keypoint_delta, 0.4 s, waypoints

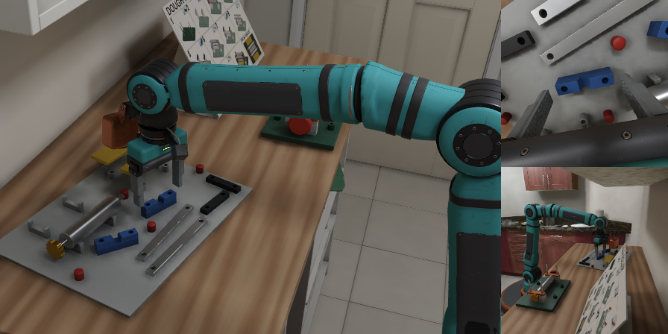R -136 752 1047, 0 100 0, -68 0 -74, 88. Camera 807, 3 55 84, 100 -6 0

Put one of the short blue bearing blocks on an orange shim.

R501521500
